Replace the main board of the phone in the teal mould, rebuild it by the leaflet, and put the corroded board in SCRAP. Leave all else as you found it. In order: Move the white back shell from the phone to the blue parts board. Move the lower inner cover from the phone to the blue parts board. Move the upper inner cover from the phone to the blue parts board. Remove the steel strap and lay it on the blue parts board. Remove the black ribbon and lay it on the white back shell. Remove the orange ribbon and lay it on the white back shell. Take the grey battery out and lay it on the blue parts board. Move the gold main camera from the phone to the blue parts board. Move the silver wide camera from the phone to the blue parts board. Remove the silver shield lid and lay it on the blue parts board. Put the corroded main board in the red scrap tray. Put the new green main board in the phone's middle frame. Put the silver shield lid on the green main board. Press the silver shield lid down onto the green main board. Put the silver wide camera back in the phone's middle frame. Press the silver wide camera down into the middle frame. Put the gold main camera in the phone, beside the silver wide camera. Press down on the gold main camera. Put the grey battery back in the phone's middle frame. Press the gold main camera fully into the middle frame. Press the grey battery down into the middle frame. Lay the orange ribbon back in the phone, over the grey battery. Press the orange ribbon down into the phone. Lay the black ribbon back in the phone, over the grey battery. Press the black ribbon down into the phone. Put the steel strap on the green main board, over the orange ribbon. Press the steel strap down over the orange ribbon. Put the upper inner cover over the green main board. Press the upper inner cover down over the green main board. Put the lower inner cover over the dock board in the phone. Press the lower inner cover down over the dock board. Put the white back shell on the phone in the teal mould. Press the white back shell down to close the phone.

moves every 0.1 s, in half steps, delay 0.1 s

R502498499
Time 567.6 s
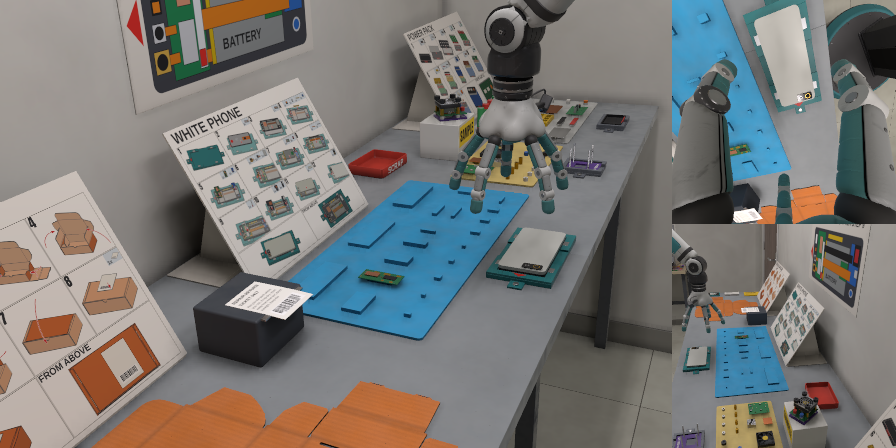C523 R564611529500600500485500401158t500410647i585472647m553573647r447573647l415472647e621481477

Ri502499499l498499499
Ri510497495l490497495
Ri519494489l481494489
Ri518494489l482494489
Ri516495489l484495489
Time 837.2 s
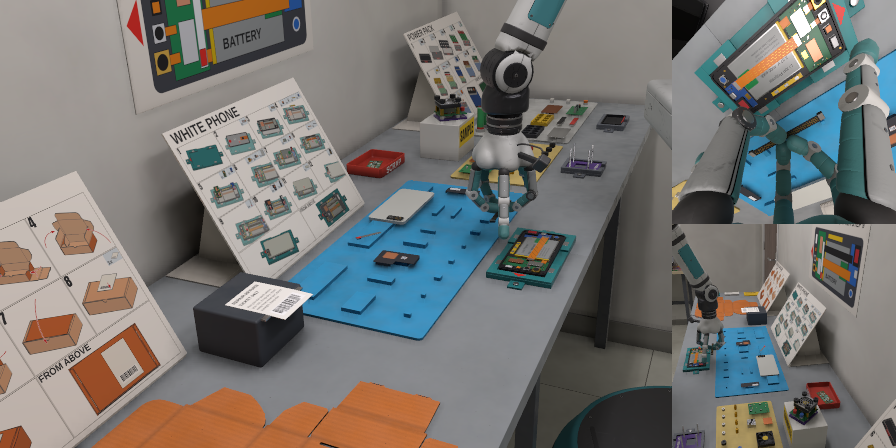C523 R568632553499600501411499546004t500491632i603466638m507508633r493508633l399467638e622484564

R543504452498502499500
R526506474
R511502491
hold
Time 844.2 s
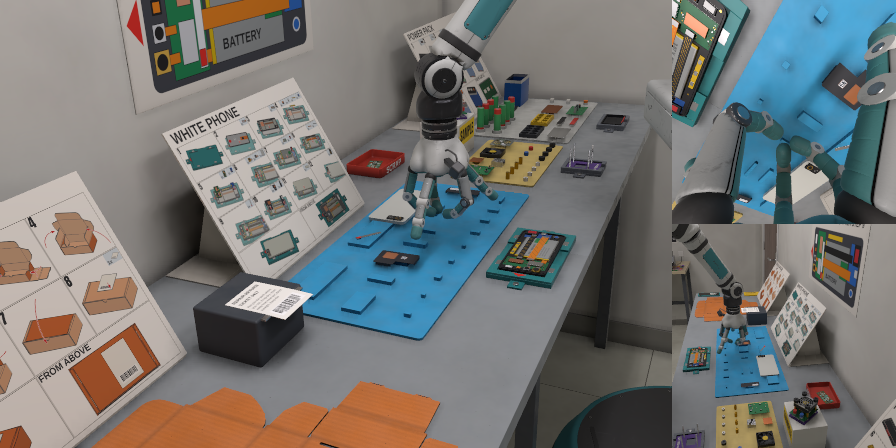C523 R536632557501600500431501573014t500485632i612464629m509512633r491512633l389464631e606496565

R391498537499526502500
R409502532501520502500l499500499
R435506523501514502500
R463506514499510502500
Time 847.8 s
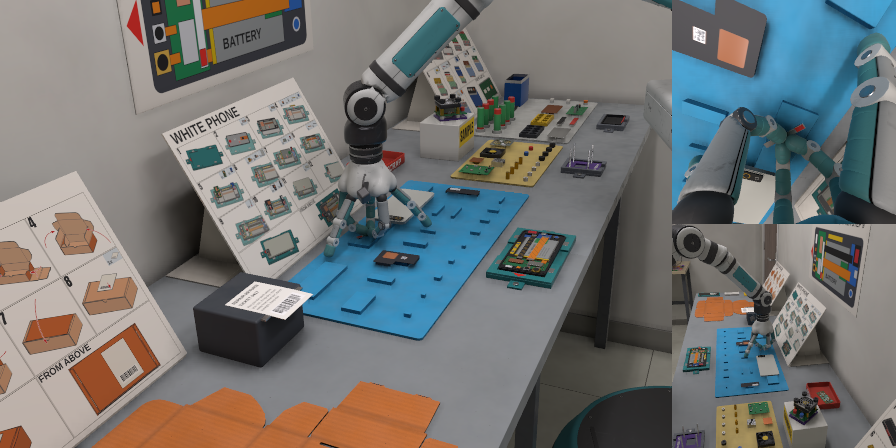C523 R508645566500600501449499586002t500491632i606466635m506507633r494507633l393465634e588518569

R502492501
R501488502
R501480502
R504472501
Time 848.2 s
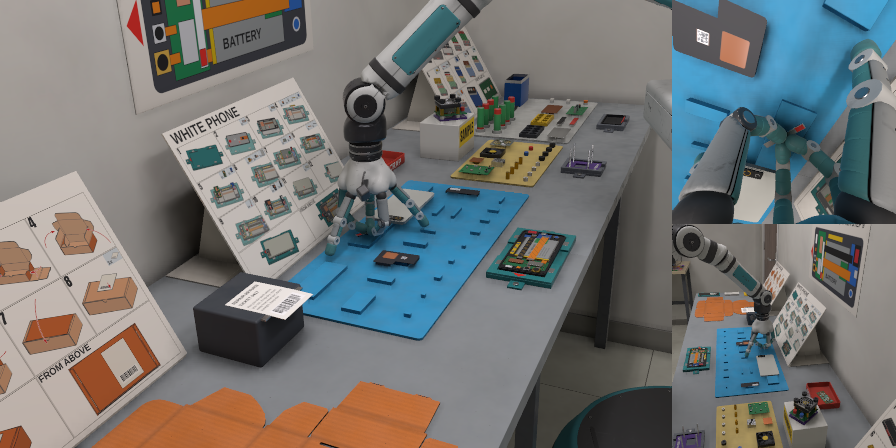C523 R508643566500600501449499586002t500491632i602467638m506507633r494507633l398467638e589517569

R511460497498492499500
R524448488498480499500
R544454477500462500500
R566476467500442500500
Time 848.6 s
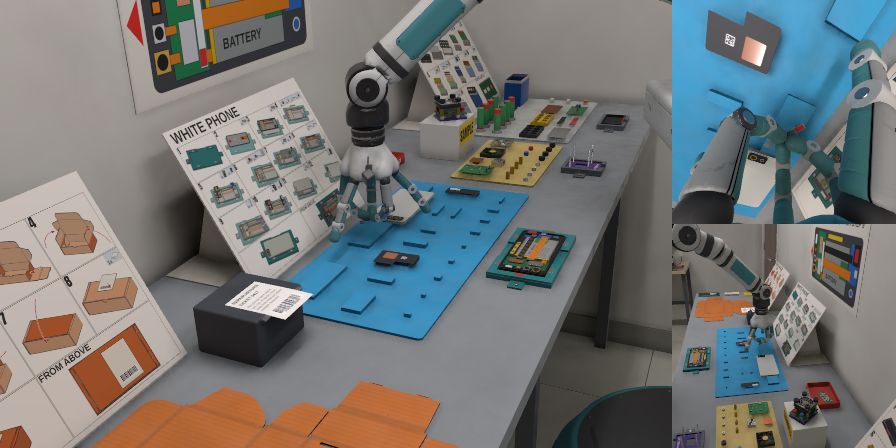C523 R510635565500600500443500582002t500491632i602467638m506507633r494507633l398467638e592511568

R578492462500432500500
R580496461500430500500
R580496461501428498500
R581496459501428498500
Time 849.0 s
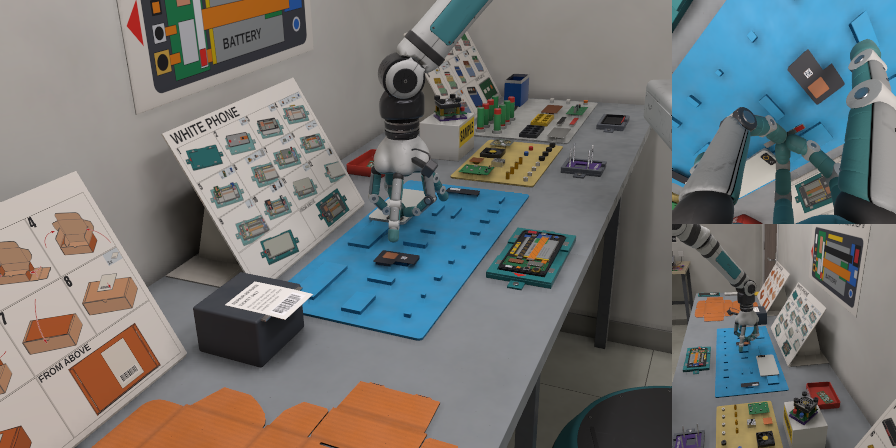C523 R526632557499600500411499546002t500491632i602467638m506507633r494507633l398467638e601500565

R581496459500428500500
R580496461498428499500
R580496461499428498500
R581496459501428498500
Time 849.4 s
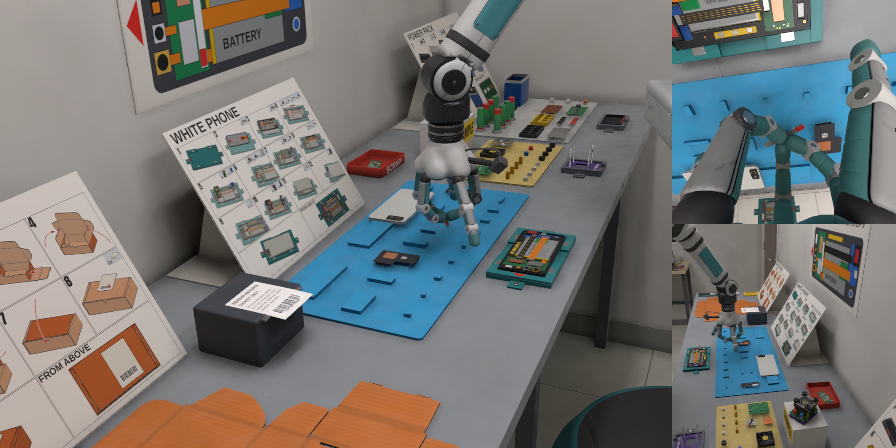C523 R543632547499600500400499492002t500491632i602467638m506507633r494507633l398467638e610492560

R581496459500428500500
R583496459500428500500
R578496462499432498500
R573496465499436498500
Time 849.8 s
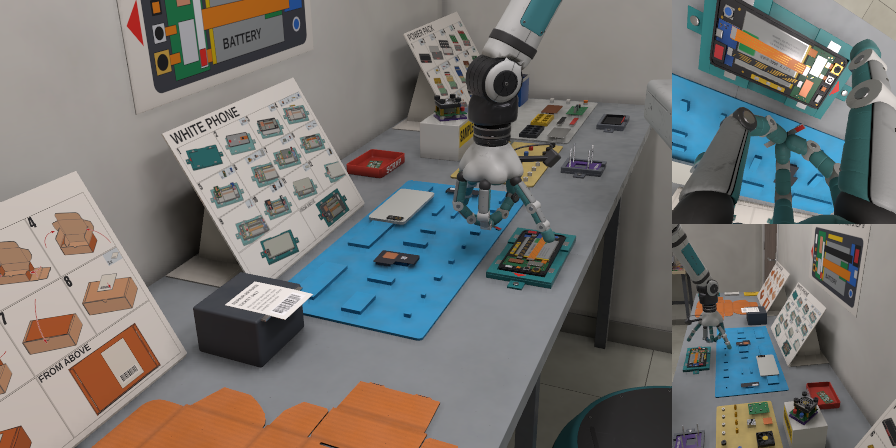C523 R561631538499600500419500441002t500491632i602467638m506507632r494507633l398467638e619487556

R561500470500446500500
R546504478500460500500
R529506487499476498500
hold
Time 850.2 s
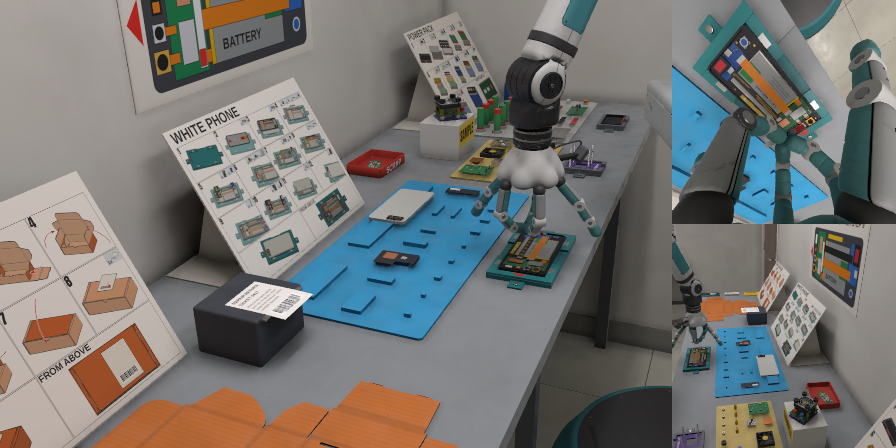C523 R574631531500600500450500414002t500491632i602467638m506507632r494507633l398467638e625484554

hold
hold
hold
hold
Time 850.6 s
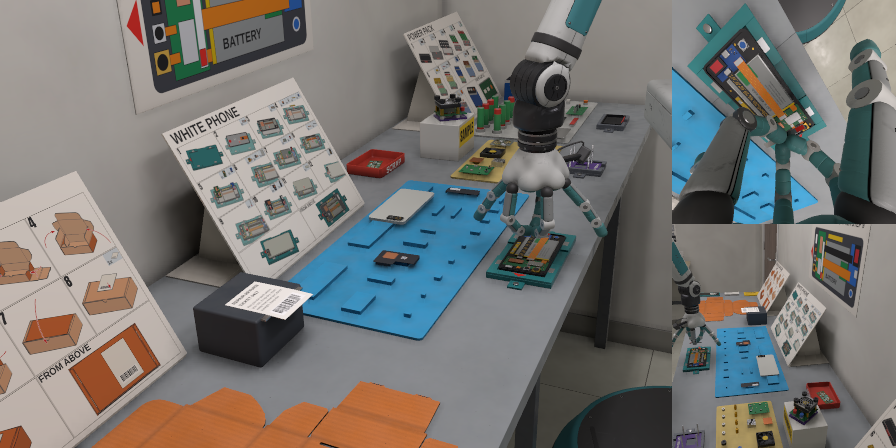C523 R575632530501600500453500412002t500491632i602467638m506507632r494507633l398467638e625484553

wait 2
R502516501500496500500
R501534502502494501500
R501540502502494501500
R501536502499496502500
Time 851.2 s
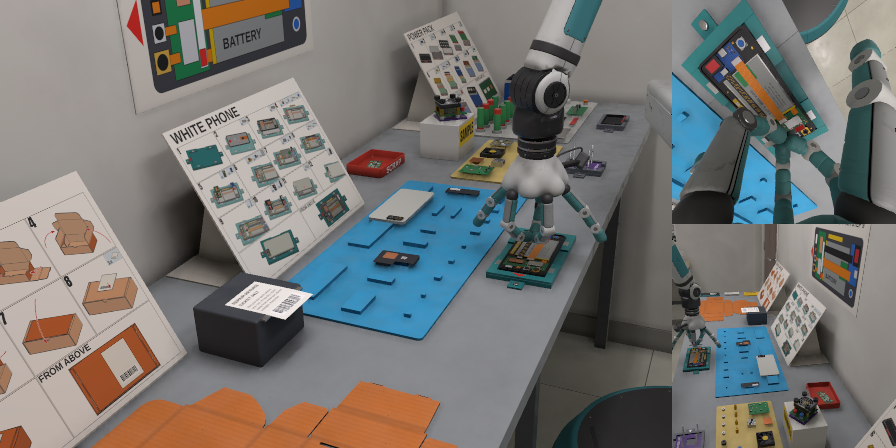C523 R575636531501600500455501411002t500491632i602467638m506507632r494507633l398467638e622486552

R501528502499498502500
R502518501
R502512501
R502506501
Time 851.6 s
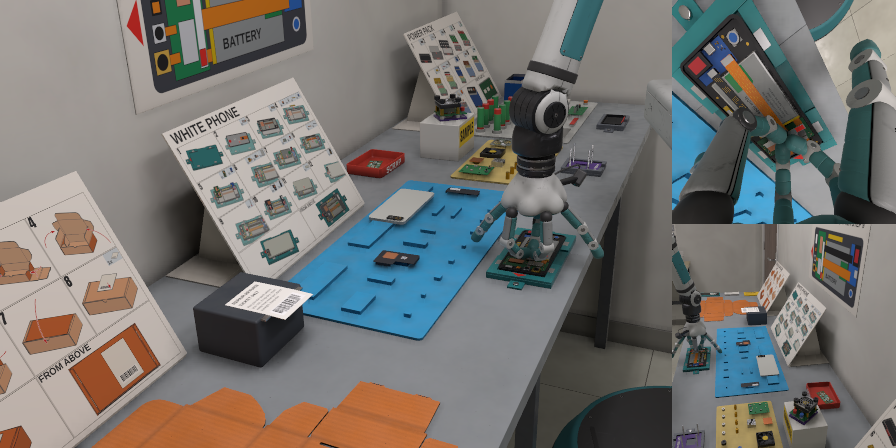C523 R575643531500600501457501410002t500491632i602467638m506507632r494507633l398467638e618489550

hold
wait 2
Rt500500499i502499498m499500499r501500499l498499498
Rt500496500i507498495m501503500r499503500l493498494
Rt500494500i510497492m502505500r498505500l490497492
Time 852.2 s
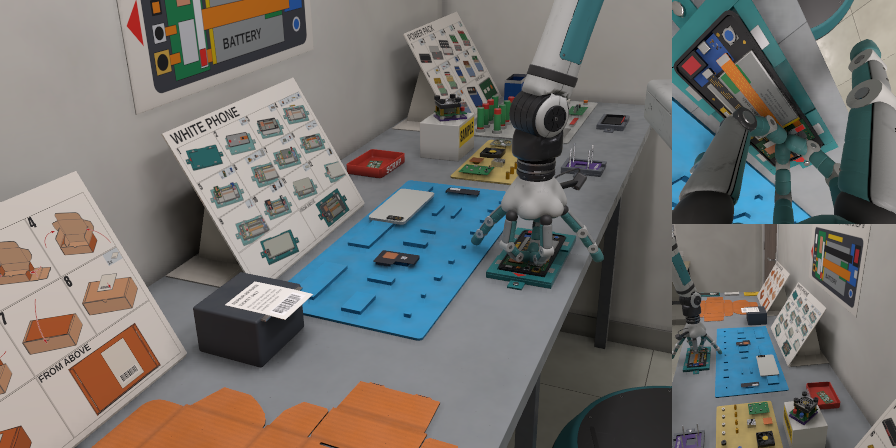C523 R575644530500600501457500410002t500491632i602467638m506507632r493507633l398467638e617490549

Rr498505500
R501498502i504499496m502503500l495498496
Ri503499497
hold
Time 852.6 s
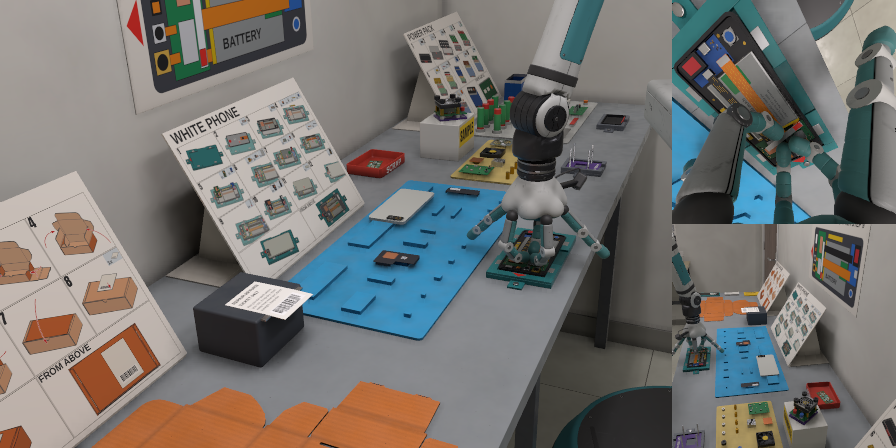C523 R575644530500600501457501410013t500485632i611464631m508511632r491511632l388464630e617490549

hold
R502494501
R502488501
hold
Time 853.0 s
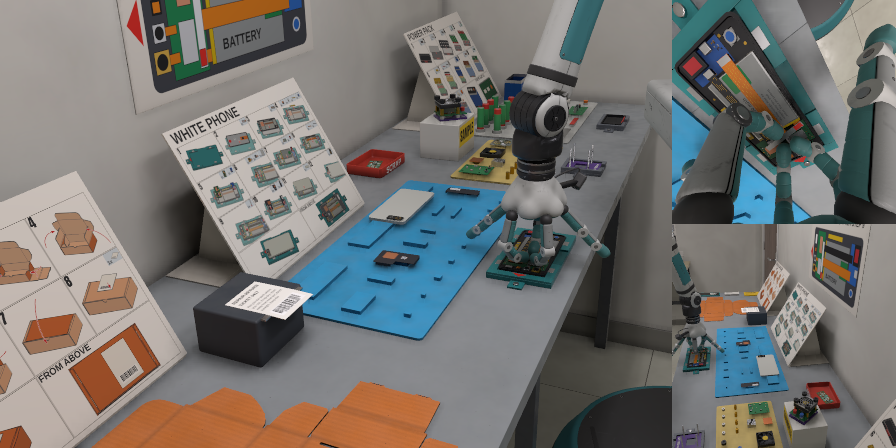C523 R575643531500600501457500410014t500485632i612464630m509512632r491512633l387463629e617490549

hold
hold
hold
hold
R501478502500494500500
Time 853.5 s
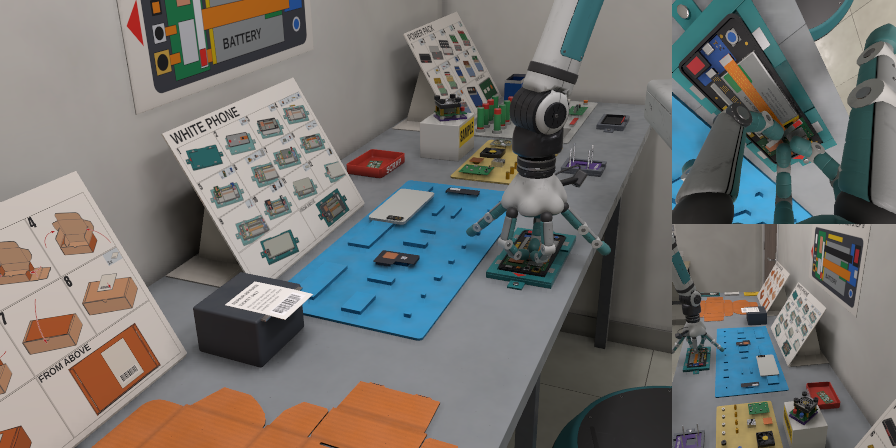C523 R575642530500600501457501410014t500485632i612464630m509512632r491512633l387463629e618489550

R501460502500488500500
R503454503498486499500
R503458503498486499500
R502472501
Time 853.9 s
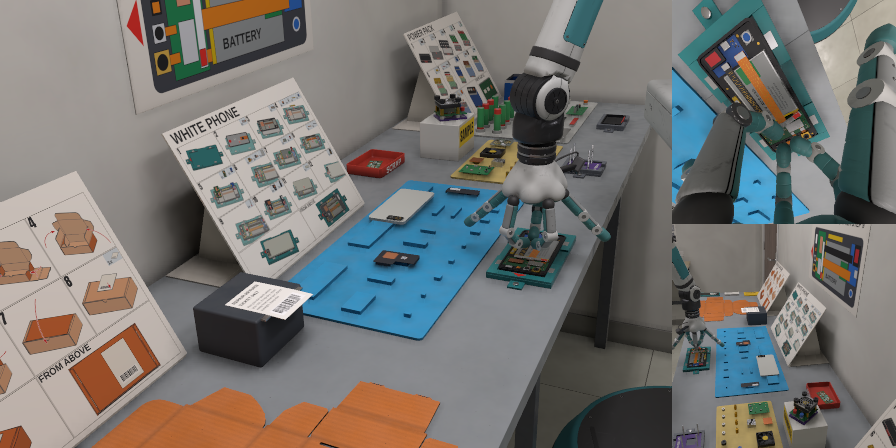C523 R575636531500600500464500407014t500485632i612464630m509512632r491512633l387463629e623486552

hold
R502498501
hold
hold
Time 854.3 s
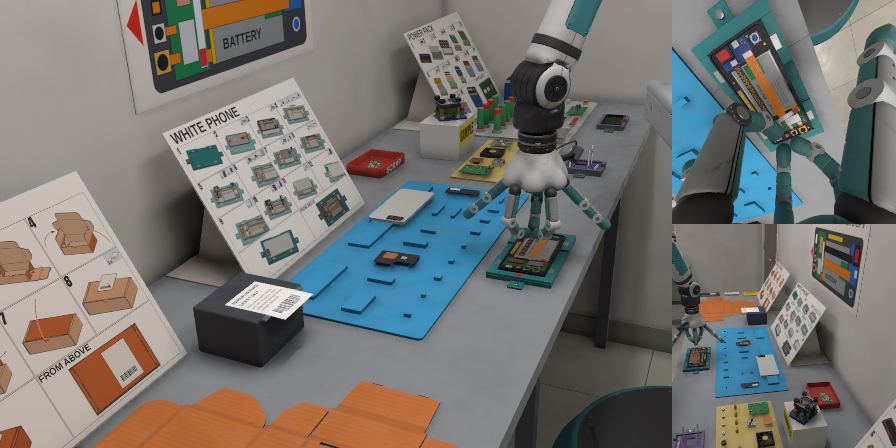C523 R575632530500600500467500406014t500485632i612464630m509512632r491512633l387463629e625484553

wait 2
R501514502500496500500
R501532502
R502540501498496499500
R502538501
